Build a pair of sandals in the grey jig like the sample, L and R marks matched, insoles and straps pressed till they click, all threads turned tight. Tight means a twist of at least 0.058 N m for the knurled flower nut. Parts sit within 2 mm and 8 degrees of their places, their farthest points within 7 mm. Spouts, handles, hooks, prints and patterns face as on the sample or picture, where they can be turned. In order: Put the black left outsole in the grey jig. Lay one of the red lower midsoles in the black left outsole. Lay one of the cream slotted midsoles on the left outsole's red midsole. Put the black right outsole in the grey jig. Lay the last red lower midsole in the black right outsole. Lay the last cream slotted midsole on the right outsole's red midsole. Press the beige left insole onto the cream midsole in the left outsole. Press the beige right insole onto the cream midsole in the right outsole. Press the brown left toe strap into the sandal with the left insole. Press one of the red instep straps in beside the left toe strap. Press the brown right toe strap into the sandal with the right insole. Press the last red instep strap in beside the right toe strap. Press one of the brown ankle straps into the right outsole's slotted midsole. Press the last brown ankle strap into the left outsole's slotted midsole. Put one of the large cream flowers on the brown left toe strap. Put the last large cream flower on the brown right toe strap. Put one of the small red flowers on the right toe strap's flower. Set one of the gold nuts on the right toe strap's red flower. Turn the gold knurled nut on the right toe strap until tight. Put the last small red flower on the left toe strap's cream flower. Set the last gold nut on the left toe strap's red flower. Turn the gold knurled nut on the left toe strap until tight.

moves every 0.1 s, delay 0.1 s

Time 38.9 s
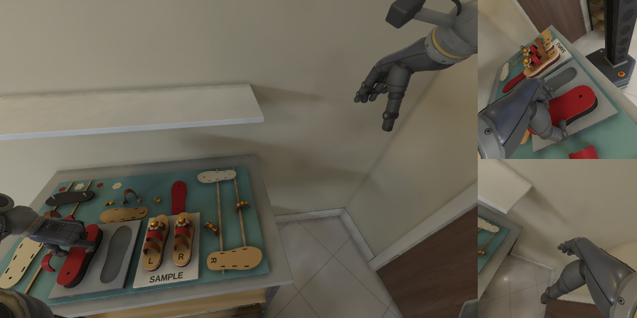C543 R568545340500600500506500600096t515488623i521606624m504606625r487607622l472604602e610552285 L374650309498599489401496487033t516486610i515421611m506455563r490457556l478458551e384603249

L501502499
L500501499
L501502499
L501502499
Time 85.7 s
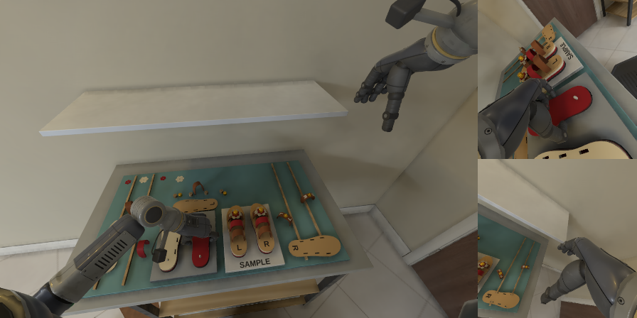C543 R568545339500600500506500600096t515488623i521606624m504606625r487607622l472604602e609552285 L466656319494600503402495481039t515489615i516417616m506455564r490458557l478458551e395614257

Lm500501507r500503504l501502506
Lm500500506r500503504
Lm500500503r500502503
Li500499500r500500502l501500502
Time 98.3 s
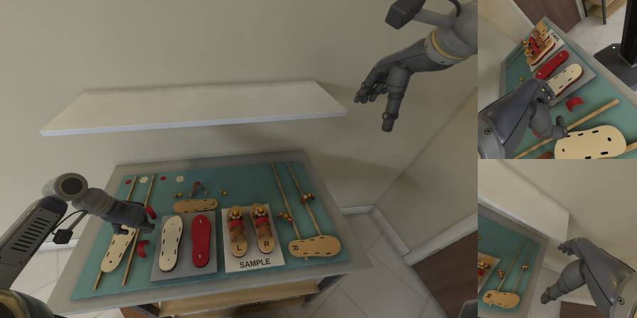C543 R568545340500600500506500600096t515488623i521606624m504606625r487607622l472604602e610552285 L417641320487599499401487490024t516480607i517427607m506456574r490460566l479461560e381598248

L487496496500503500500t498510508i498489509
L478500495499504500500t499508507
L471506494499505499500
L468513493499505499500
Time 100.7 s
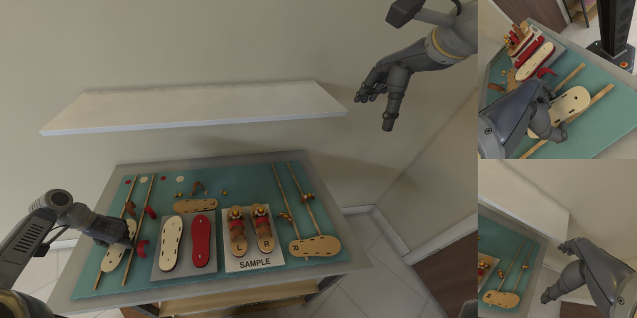C543 R568545340500600500506500600096t515488623i521606624m504606625r487607622l472604602e610552285 L396660317489599498401489503037t515489613i515419613m506456574r490460566l479461560e382600248

L500504499500500499500t501496495i501504497
L500503499t500496497i500504498
L500502499t500499500i500501500
Lt500496499i500505499m500500499r500500499l500500499
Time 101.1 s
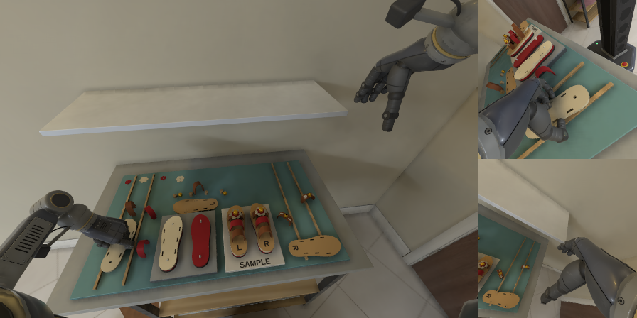C543 R568545340500600500506500600096t515488623i521606624m504606625r487607622l472604602e610552285 L396661317490600498401490503031t516485608i516421608m506456574r490460566l479461560e382600248

L501501499t500496500m500500497r500500497l500500498
L501500499l500500497
Lm500500497r500500497
Lt500495498m500500498r500499498l500499498
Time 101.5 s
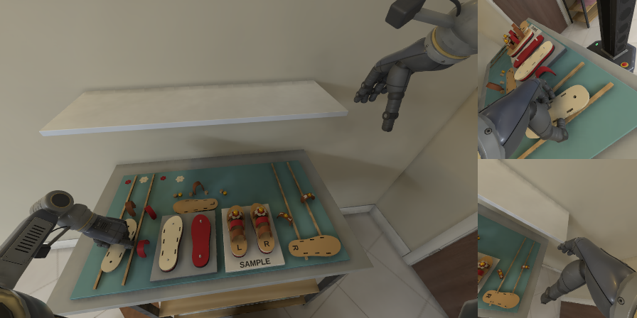C543 R568545340500600500506500600096t515488623i521606624m504606625r487607622l472604602e610552285 L396661317490600498401490503028t516483608i516425607m506456571r490460563l479461557e382600248

Lt500495498i500502499m500500498
Lt500494498i500504499m500500498r500499499l500499499
Lt501495499i501505499m500500498r500499498l501500499
Lt501496499m500500498l501500498
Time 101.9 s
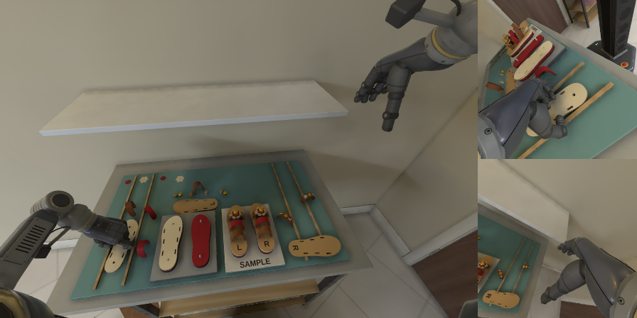C543 R568545340500600500506500600096t515488623i521606624m504606625r487607622l472604602e610552285 L396661317490599498401490503021t516478606i517428606m506456569r490459561l478460556e382601248

Lt500500501i500502502m500500506r500501505l500501504
Lt500498501i500503502
Li500504502m500500505l500501504
Lt501496500i501505500
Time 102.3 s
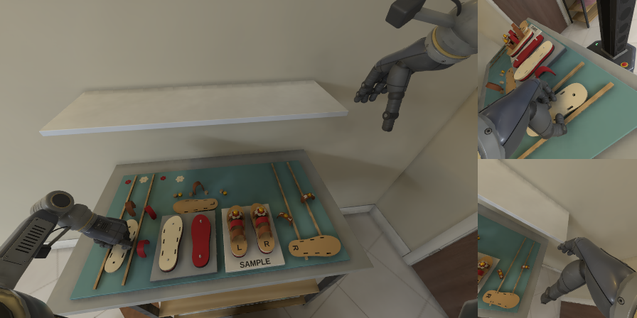C543 R568545340500600500506500600096t515488623i521606624m504606625r487607622l472604602e610552285 L396661317490599498401490503016t517475606i517432608m506456574r490460565l478461559e382601248

Lt501496500i501505500
L500499499i501505500
Lt500497500i500505500
Lt500497500i500505500
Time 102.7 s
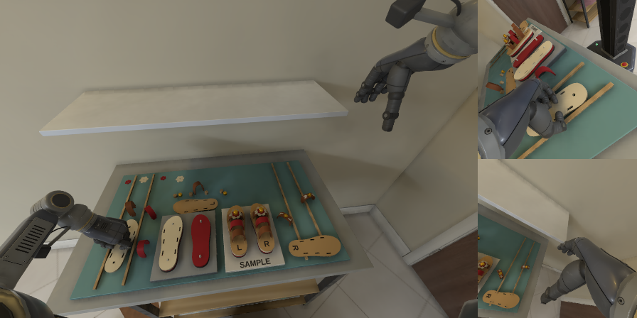C543 R568545340500600500506500600096t515488623i521606624m504606625r487607622l472604602e610552285 L396661317490599498401490503008t518471607i518439608m506456574r490460566l479461559e382600248

Lt500497500i500505500
Lt500497500i501505500
Lt500497500i501505500
Lt500496500i501505500
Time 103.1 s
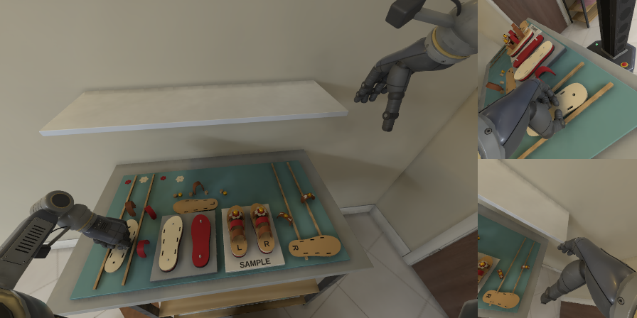C543 R568545340500600500506500600096t515488623i521606624m504606625r487607622l472604602e610552285 L396661317490599498401490503001t517467607i519445608m506456574r490460566l479461559e382600248

Lt500496500
Lt500499500i499498500
L501498500t500509500i498485499
L501497501t500511500
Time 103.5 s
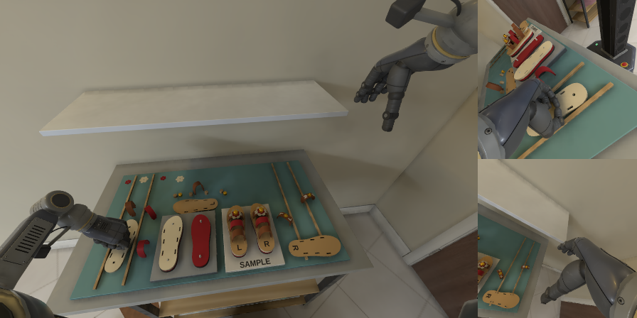C543 R568545340500600500506500600096t515488623i521606624m504606625r487607622l472604602e610552285 L396661317490599498401490503000t517464607i519446608m506456574r490460566l479461559e382600248

L501496504501500499500i499489500
L501496507501499497500
L502498510501498495500t500501500
L502500512501498495500e500498513
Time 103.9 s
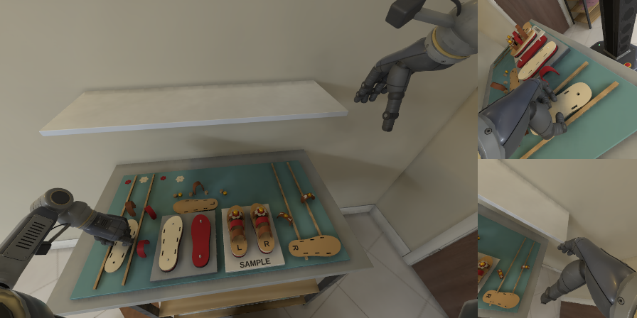C543 R568545340500600500506500600096t515488623i521606624m504606625r487607622l472604602e610552285 L396660320493600499400493502015t517474607i517432608m506456574r490460566l479461559e382600250

L503502511501499496500
L502503508501499497500
L501503504
L500502500
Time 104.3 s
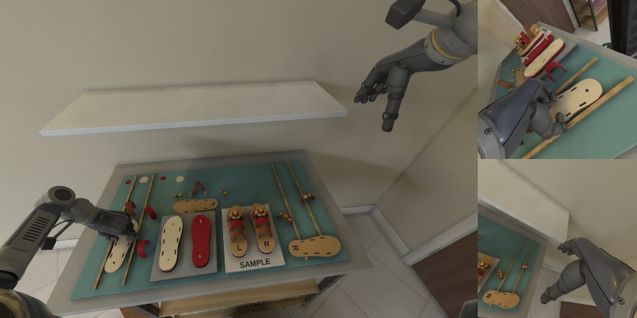C543 R568545339500600500506500600096t515488623i521606624m504606625r487607622l472604602e610552285 L398661324499600500400499500015t518474607i517432608m506456574r490460566l479461559e383600254

L501501499
L501501499500500499500
hold
L500499499500500500500
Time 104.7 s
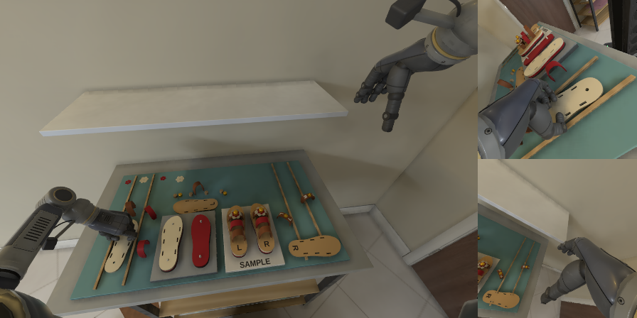C543 R568545339500600500506500600096t515488623i521606624m504606625r487607622l472604602e610552285 L398662324500600500400500500015t518474607i517432608m506456574r490460566l479461559e383601254

hold
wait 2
L500500499
L501502499
L501504498
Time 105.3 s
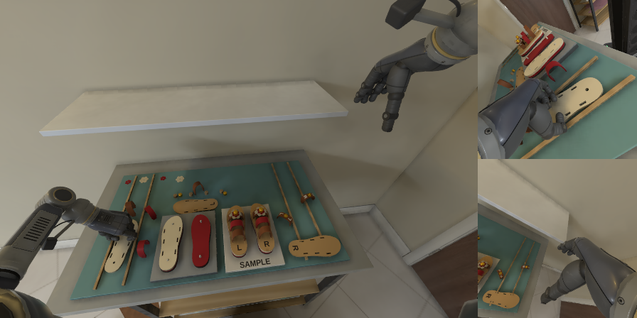C543 R568545339500600500506500600096t515488623i521606624m504606625r487607622l472604602e610552285 L397662324500600500400500500015t518474607i517432608m506456574r490460566l479461559e383601254

L501504495
L501504490500499500500
L502503486i499499501
L502502483
